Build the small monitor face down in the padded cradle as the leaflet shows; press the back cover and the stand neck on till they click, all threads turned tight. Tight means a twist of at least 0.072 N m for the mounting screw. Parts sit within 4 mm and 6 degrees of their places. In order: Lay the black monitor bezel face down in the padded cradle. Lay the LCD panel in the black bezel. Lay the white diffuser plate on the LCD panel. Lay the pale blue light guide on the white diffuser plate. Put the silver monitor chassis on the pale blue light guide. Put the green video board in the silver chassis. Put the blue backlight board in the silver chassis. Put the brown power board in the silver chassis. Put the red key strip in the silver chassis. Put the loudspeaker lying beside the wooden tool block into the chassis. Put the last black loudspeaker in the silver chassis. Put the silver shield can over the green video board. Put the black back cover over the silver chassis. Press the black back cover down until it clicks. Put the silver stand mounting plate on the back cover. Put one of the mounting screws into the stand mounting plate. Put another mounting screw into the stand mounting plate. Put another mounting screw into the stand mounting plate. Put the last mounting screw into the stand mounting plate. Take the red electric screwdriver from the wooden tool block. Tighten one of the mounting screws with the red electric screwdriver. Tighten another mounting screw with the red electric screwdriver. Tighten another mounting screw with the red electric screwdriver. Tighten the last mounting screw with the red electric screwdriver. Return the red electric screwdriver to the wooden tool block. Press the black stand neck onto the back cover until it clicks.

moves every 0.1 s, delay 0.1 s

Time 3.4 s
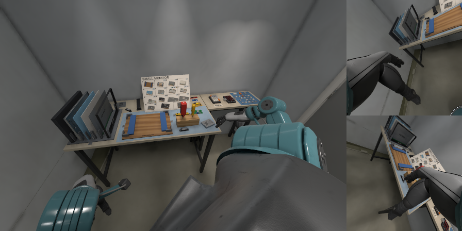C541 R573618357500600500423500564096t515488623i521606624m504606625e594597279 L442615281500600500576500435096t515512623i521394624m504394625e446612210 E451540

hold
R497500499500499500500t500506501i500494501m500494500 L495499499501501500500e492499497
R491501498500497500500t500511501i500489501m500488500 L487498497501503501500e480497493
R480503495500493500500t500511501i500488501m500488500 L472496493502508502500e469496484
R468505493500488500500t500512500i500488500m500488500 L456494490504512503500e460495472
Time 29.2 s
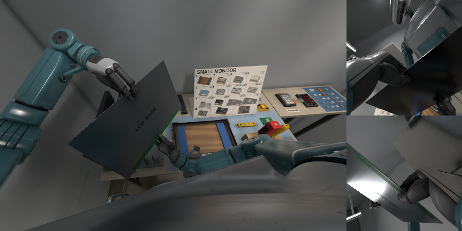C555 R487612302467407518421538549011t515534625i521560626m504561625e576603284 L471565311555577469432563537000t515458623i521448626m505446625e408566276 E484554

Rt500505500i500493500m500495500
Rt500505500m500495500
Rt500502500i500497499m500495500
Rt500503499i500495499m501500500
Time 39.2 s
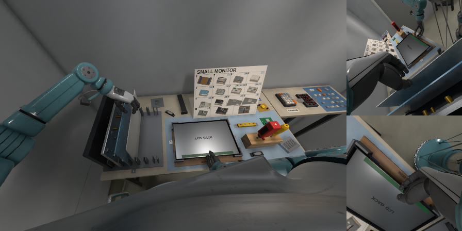C555 R553667301492543590504590457012t515533625i521560626m504560625e613588270 L450616336495600500401495491020t515471624i521436625m505436626e403568272 E484554

hold
hold
R500501500
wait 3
L500505500
L500510499
L500514499
L500515500
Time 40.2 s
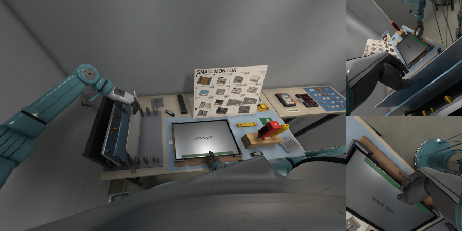C555 R553667301492543590504590457012t515533625i521560626m504560625e613588270 L450618336495600499401495491020t515471624i521436625m505436626e404569272 E484554

L500516500
L499515500
L499512500
L499508500
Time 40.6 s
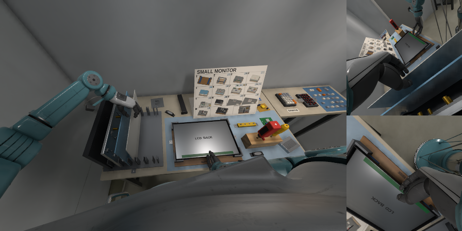C555 R553667301492543590504590457012t515533625i521560626m504560625e613588270 L450625336495600499401495491020t515471624i521436625m505436626e405571271 E484554

Rm500502501 L500504500
hold
hold
Lt500495500i500505500m500506500
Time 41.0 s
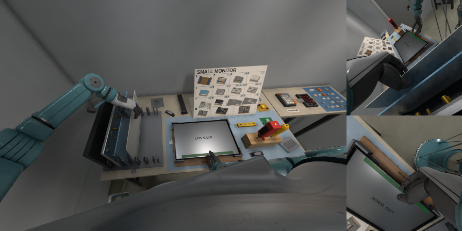C555 R553667301492543590504590457012t515533625i521560626m504560625e613588270 L450627336495600500401495491020t515471624i521436625m505436626e406572271 E484554

hold
Lt500495500i500505500m500506500
Lt500495500i500505500m500506500
Lt500495500i500505500m500506500
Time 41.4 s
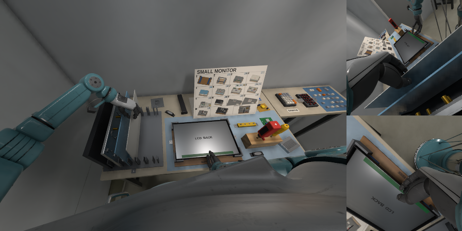C555 R553667301492543590504590457012t515533625i521560626m504560625e613588270 L450627336495600500401495491010t516466625i521441625m505442626e406572271 E484554

Lt500495500i500505500m500506500
Lt500495500i500505500m500505500
Lt499495500i500505500
Rm500502501 Lt501487495i499508497m500505497
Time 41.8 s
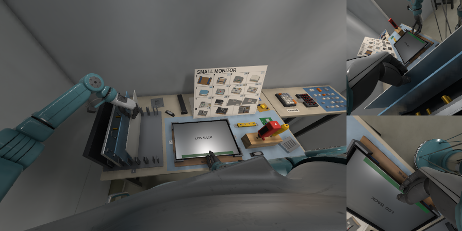C555 R553667301492543590504590457012t515533625i521560626m504560625e613588270 L450627336495600500401495491000t516462625i521446626m505447626e406572271 E484554

Lt503474487i498516492m500509494
Lt505464479i498522487m501513491
L500500500
Rm500503501 Li501522488m501514493
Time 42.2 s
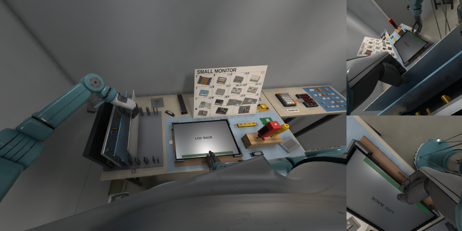C555 R553667300492543590504590457012t515533625i521560626m504560625e613588270 L449627336495600499401495491000t515459624i519448625m503448625e406572271 E484554

hold
hold
R501494494 L500494500
R501486487500499501500t500498500i500503500m500505501 L500487500
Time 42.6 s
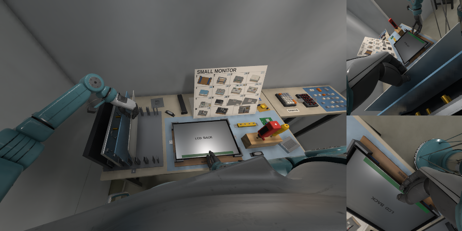C555 R553667300492543590504590457012t515533625i521560626m504561626e613588270 L450627336495600500401495491000t517459624i521448625m509448626e406572271 E484554

R494478483505496504500t500494500i500507500m500506500 L500475500t503466481m496514492
R485474485512493508500i500506500m500504499 L500465500e492483503
R474476491521489514500m500502499 L500457501
R464478499528485518500 L502454499499501499500
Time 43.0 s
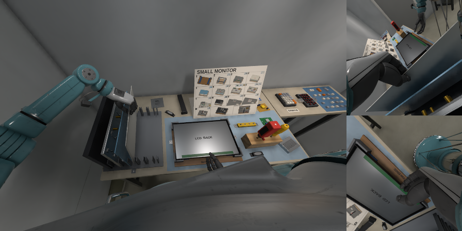C555 R549657294483532593499595468023t515528625i521566626m504567626e616587267 L450616336495600500401495491000t517459624i521448625m507448626e403569271 E484554

R459480502531483519500 L507453492498505493500
R457480503531483520500 L512452483497511486500
R456480503531482520500e481519500 L517452475495516480500
R456480503531482520500e476521507 L521453471494520475500
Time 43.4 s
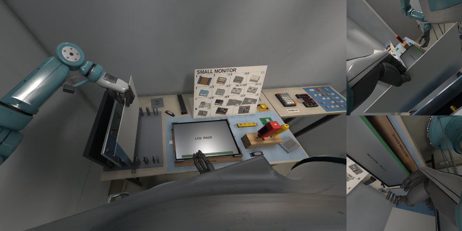C555 R531647295459482589474596507024t515527625i521566626m504567625e613591261 L454596331508600497400508501000t517459624i521448625m506449626e401563272 E484554

R456480505531482520500e470522512 L524453470494521473500
R455479506531482520500e463522516 L524454471494521473500
R454478507532482520500 L522457472494520475500
R455478507531483519500 L520463476495518478500
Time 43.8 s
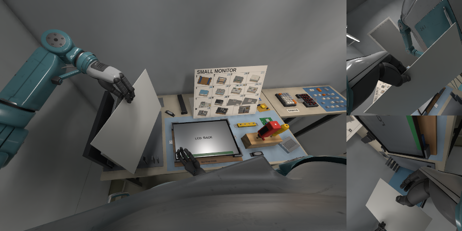C555 R512636296452434558443574536024t515527625i521566626m504567625e600600265 L464576318541589482415545527000t517459624i521448625m506449626e403564273 E484554

R459478507526485517500 L515474483496513484500
R466477507520488513500 L510484489497508490500
R478481505512493507500 L504492494498503495500e501500501
R490486503 L502497498499501498500m499515491
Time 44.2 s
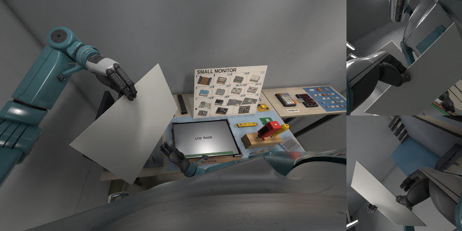C555 R496626297462410522421544543024t515527625i521566626m504567625e581606274 L470566311554579470431562538000t517459624i521448625m506449626e408566276 E484554

R497492502
hold
hold
Lm501513492
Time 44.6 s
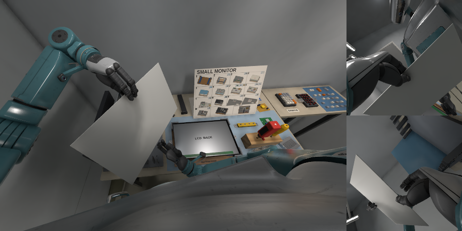C555 R495623298463409520421542543024t515527625i521566626m504567625e580606276 L471565311554578470431562538000t516458624i521448625m504449625e408566276 E484554

hold
R497497500500499501500
R493493502499497503500
R488488503498495505500 Lm500514491
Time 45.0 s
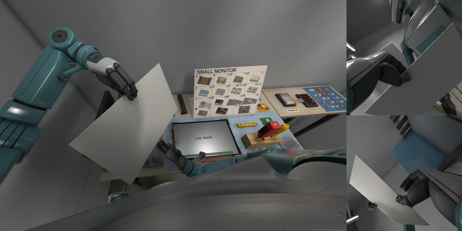C555 R494622298464409520420542543024t515527625i521566626m504567625e580606276 L471565311554578470431562538000t516458624i521448625m505449626e408566276 E484554

R486484504497494505500
R488482504498496503500
R492483504
R495486504
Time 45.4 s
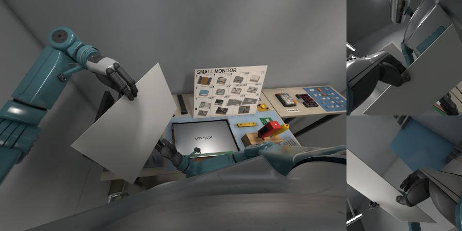C555 R489616300467408521415538536024t515527625i521566626m504567625e579605279 L471565311554578470431562538000t516458624i521448625m504449625e408566276 E484554

R496490503
R498494501
hold
hold
